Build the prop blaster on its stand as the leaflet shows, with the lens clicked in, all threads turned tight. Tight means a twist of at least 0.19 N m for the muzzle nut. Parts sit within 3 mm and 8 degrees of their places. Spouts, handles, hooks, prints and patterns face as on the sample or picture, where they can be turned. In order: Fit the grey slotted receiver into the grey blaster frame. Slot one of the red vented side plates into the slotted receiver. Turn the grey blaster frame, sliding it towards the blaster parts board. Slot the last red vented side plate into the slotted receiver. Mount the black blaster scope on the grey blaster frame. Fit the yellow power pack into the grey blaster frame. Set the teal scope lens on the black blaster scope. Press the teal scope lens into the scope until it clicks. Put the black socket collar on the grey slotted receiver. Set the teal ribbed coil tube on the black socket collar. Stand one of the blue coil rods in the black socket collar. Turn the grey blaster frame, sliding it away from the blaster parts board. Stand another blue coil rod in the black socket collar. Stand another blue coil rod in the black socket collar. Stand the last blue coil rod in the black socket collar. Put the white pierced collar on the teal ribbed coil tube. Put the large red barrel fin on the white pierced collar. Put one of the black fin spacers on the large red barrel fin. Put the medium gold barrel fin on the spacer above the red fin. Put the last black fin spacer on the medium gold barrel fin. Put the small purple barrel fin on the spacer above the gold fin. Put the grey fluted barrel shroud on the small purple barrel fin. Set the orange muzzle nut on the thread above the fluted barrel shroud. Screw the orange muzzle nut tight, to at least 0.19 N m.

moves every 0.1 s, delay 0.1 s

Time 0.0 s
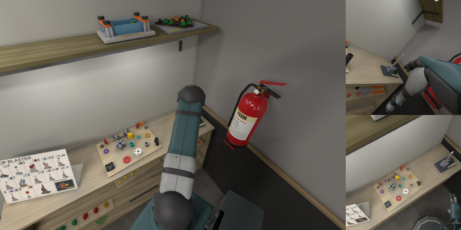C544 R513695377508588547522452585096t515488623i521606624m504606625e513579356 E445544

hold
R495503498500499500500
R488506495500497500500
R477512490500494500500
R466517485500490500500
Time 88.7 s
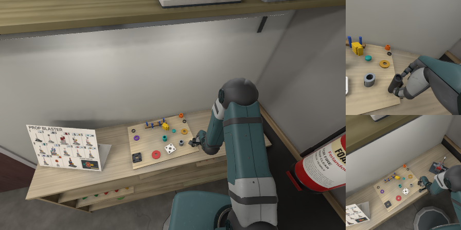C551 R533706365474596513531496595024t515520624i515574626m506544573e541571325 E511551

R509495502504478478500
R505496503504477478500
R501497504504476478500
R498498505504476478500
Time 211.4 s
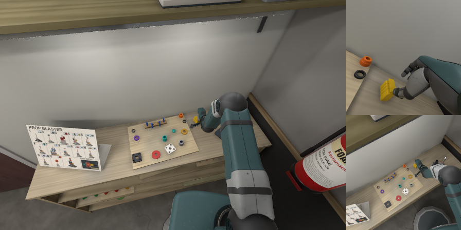C551 R543709416494592540511461591024t515520624i515574625m506544575e545591334 E511551

R505503498502523536500
R504504498502522536500
R503504499502521535500
R503504498502519532500
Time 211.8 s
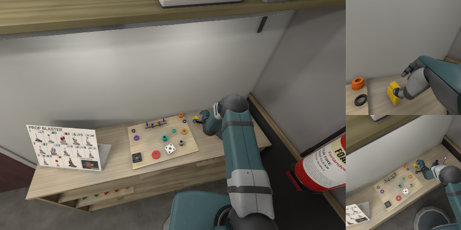C551 R543710416463579549557477579024t515520624i515574625m506544575e548594334 E511551

R503504498502515526500
R502503499501511518500
R501502499500506511500
hold
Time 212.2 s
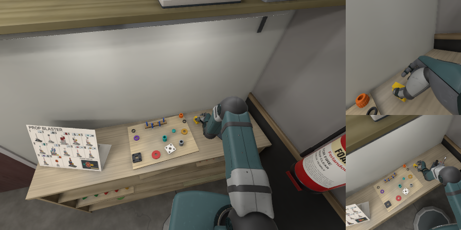C551 R543711415449562559575499566024t515520624i515574625m506544575e548597335 E511551

hold
hold
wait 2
R500507500
R500516499
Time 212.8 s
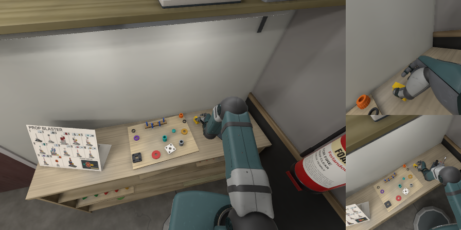C551 R543711415449561560576500565024t515520624i515574625m506544575e548598335 E511551

R500523499
R500526499
R501522500
R501515500
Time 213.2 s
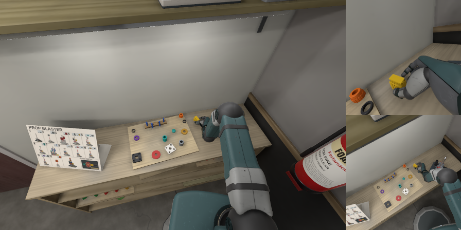C551 R543721415448561560576500565024t515520624i515574625m506544575e548606336 E511551

R501507500
hold
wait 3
R500500499t500505500i500495500
hold
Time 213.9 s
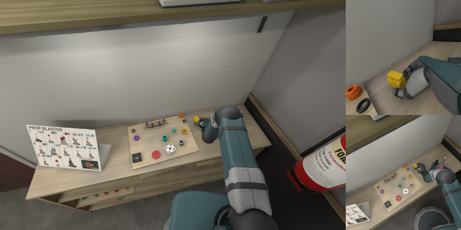C551 R543723415449561560576500565024t515520624i515574625m506544575e548610336 E511551

Rt500505500i500495500
Rt500504500i500495500
Rt500504500i500495500
Rt500504500i500495500
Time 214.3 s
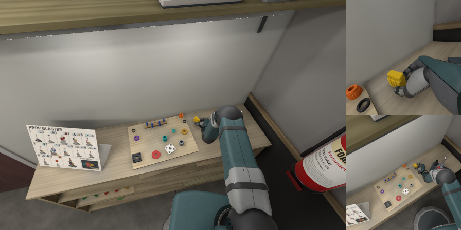C551 R543723415449561560576500565016t515525624i515568625m506544575e548610336 E511551

Rt500502499i500497499
Rt500507498i501492498m500500498
Rt501512496i502488496m500500497
Rt501514496i502487496m500500497
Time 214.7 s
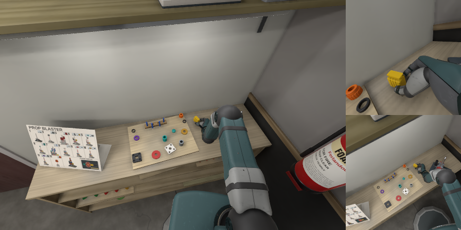C551 R543723415449561560576500565014t515526624i515566625m506544574e548610336 E511551

Ri502486496m500500497
Rm500500497
Rt502513497m500500497
Rm500500497
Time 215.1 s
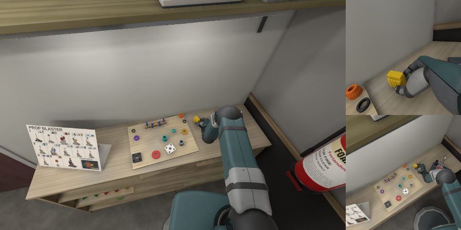C551 R543723415449561560576500565012t515528624i516565625m506544570e548610336 E511551

hold
Rm500500497
hold
R500496500m500500497
R500489500500499499500
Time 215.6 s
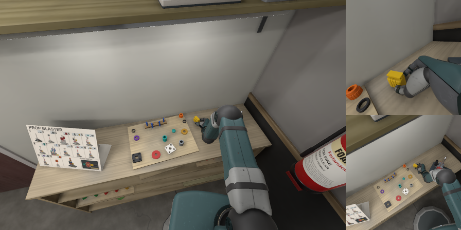C551 R543723415449561560576500565012t515527624i516565625m506544565e548610336 E511551

R500484500500497495500
R500482501498494489500m500501498
R500484500496489481500
R499487500495484474500
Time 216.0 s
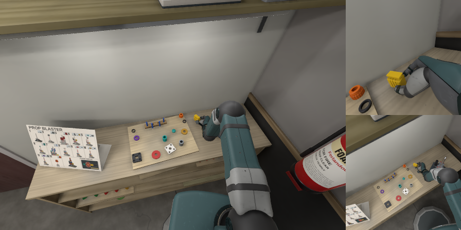C551 R544717415452568555571493570013t515527624i516565625m506545563e548604336 E511551

R498490499495480469500
R498492499494477467500
R498493499493476465500
R498494499494474465500
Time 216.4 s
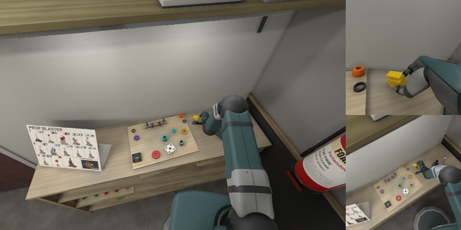C551 R544714414475589537539474588013t515527624i516565625m506545562e548595334 E511551

R497495498494473466500
R497496497494473467500
R498497497495472467500
R498497497495471467500
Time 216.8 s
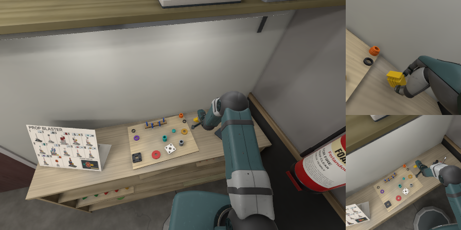C551 R545713412511596526488475596013t515527624i516565625m506545562e546590333 E511551

R498498496495472469500
R498500496495472470500
R499503496496475474500
R500506497497481480500
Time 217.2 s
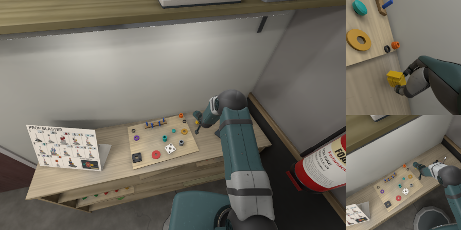C551 R545712411542585531444498582013t515527624i516565625m506545562e543588333 E511551

R500509498498487487500
R500512499499493493500
R499510499499497497500
R499505500500499499500
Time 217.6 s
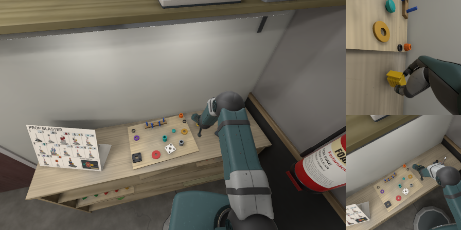C551 R546716411550579536431510572013t515527624i516565625m506545562e542590333 E511551

hold
R500500499
hold
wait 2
R500502500499500500500
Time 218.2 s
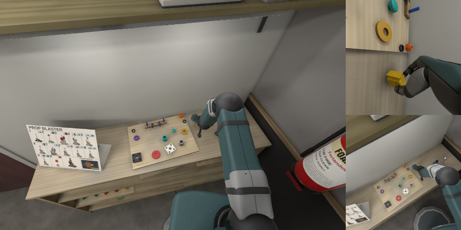C551 R546717411550578537431511572013t515527624i516565625m506545562e542591334 E511551

R501505501
R501506501499501501500
R500504500
R500502500
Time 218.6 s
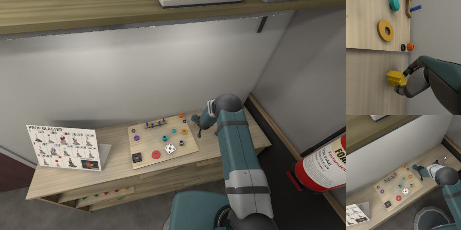C551 R546719411550579535432511572013t515527624i516565625m506545562e542593334 E511551

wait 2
Rt502510498i501490497
Rt500503499i500497499
Rt500499500i500501500
Rt500497500i500503500
Rt500496500i500504500
hold
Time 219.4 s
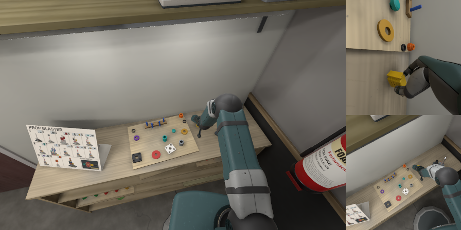C551 R546719411550579535432511572016t515526624i515567625m506545562e542593334 E511551

Rm500499503
Ri500502500m500499506
Rm500500507
Rm500500506
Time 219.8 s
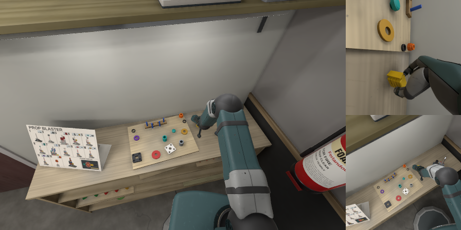C551 R546719411550579535432511572020t515523624i515571625m506544565e542594334 E511551

Rm500500506
hold
hold
hold
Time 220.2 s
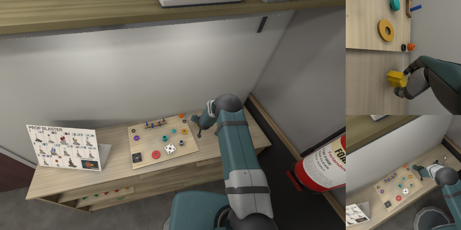C551 R546719411550579535432511572020t515523624i515572625m506544573e542594334 E511551

R499499500502504504500t501503500i500497500
R499498500503509509500t502516497i502484496m500500498
R500498500501512512500t501505499i501494499m500500501
R500497501497514513500t501517495i502483495m500500498
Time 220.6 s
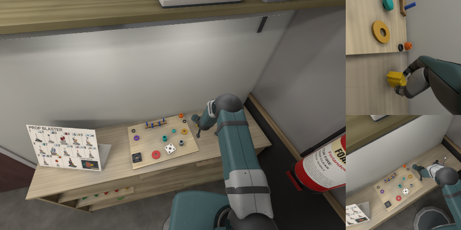C551 R545719411546582533437504578012t516528623i516566624m507544573e542593334 E511551

R501497502494516515500t501514496i501486496m500500497
R502498503492518516500t501515496i501485496
R503498503492519516500t501514497i502487497m500500497
R503498502493519516500t501511498i502490498m500500497
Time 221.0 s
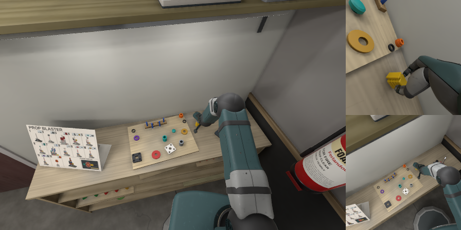C551 R546719411532593516458499591011t515528623i515565624m507544570e544592334 E511551

R502499502495520516500t501507499i501493498m500500497
R502500501496521515500t501503500i500495499m500500497
R503500501497521515500t501502499i500497499m500500497
R503500500499521515500t501501500i500499500
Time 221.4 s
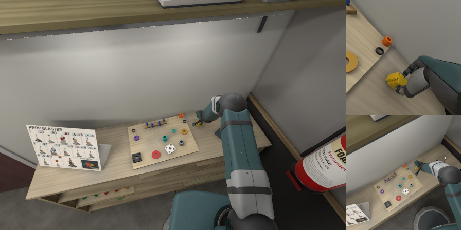C551 R546718411512599502486500599013t515528624i515566625m507544566e546592334 E511551

R503500500500522515500t501500500m500500501
R503500500501522515500i501500500m500500502
R503500499503521515500t500501500i500498500m500500503
R503500498504521515500i500499500m500500503
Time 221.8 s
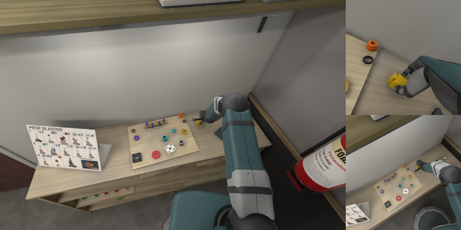C551 R546719411490599502518500598014t515527624i516567625m507544567e547592334 E511551

R503500498505521516500m500500503
R503501498506520516500m500500503
R503501498508519515500
R503501497510518516500t500501500m500500502
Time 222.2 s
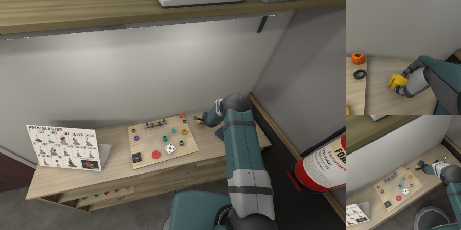C551 R546719411470594516547500588014t515527624i515567625m507544570e549593334 E511551

R502502497511518516500
R502502497512516516500
R502502497511512513500
R501501497509509510500m500500501
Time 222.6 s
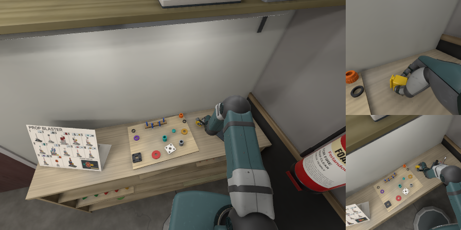C551 R547719411456581540567500574014t515526624i515567625m507544572e550596334 E511551

R500501498505505506500
hold
hold
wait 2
R500499501496496495500
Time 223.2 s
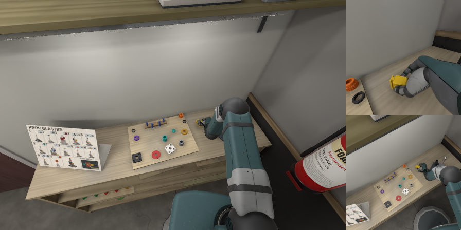C551 R547719410453575547572500570014t515526624i515567625m507544572e550598335 E511551

R500499502492492491500
R499498503490489488500
R498498503489486486500
R498498503489484485500
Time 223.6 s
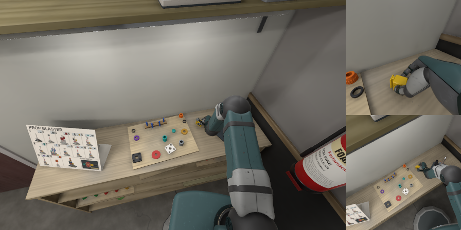C551 R547719411458584536564500576014t515527624i515567625m507544572e550596334 E511551

R498498503490483485500
R498499502492485487500
R499499501495488490500
R499499501497493495500
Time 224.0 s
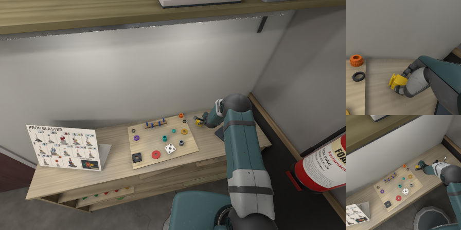C551 R546719411471595514545500589014t515527624i515567625m507544572e549593334 E511551

hold
R500500500500500500500
hold
hold
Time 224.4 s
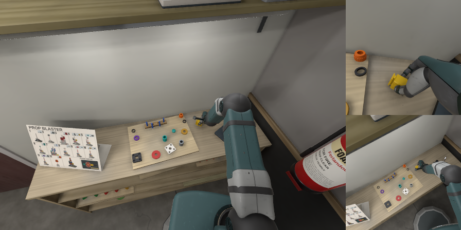C551 R546719411475596510539500592014t515526624i515567625m507544572e549592334 E511551

Rt500505499i500495499
Rt501511497i501489497m500500498
Rt501517495i502484495m500500497
Rt501518495i502483495m500500497
Rm500500497
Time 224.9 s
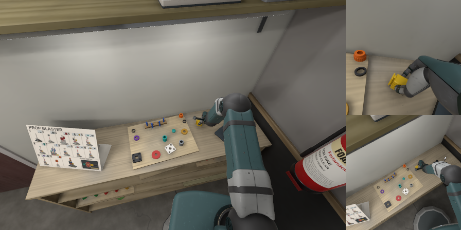C551 R546719411475596510539500592011t515528624i515566625m507544570e549593334 E511551

Ri503483495m500500497
Rm500500497
Rm500500497
hold
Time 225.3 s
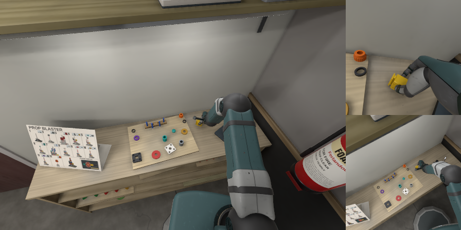C551 R546719411475596510539500592011t515528624i516565625m507544566e549593334 E511551

Rt502517495m500500497
hold
R500496500
R501488499m500501499
R505482495500501500500
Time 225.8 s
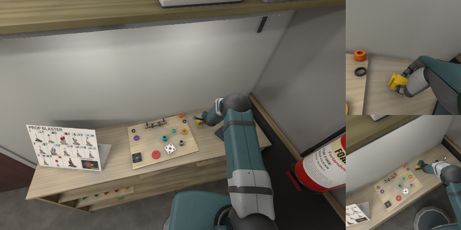C551 R546718411475596510539500592011t515528624i516565625m507544563e549592334 E511551

R510478489500502500500
R518476481500504501500
R527474474500506501500
R534472467499507500500
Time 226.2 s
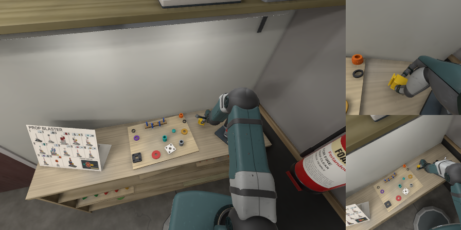C551 R551710406475596512542500591012t515528624i516565625m507545562e551583330 E511551

R537470464499508500500
R539470462500509500500
R540470461500510500500
R541470461499510500500
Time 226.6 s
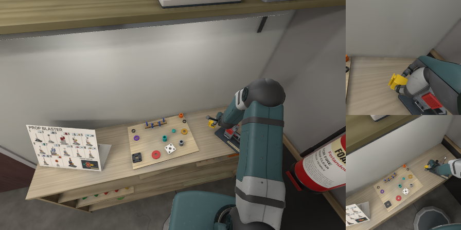C551 R566697392476596515553500585012t515528624i516565625m507545562e558568322 E511551

R542471462499510500500
R542473465499511500500
R542477471499511501500
R540485481499510501500
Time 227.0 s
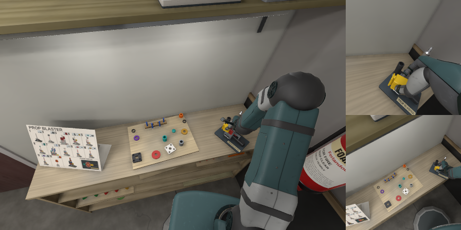C551 R583685376479596518565500576012t515528624i516565625m507545562e565555310 E511551

R535495494499508501500
R529503506499507501500
R525510515499505502500
R520512516500504502500
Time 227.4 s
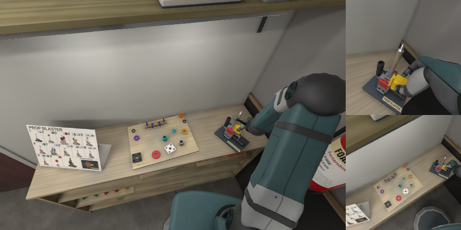C551 R597682373479596520574503567012t515528624i516565625m507545562e571553306 E511551

R513510511
R506506505500501500500
hold
hold
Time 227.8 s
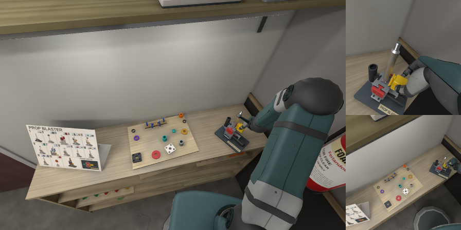C551 R602686378478595520577504564012t515528624i516565625m507545562e574558309 E511551

hold
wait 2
R501503498502503501500
R501505497503505502500
R501504498
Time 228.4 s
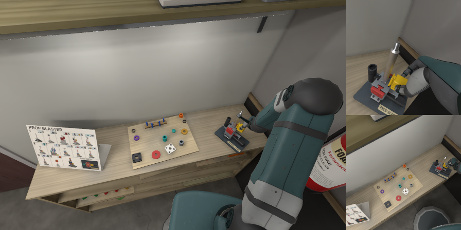C551 R603687378478595521578504563012t515528624i516565625m507545562e575559309 E511551

hold
R500500500
hold
hold
hold
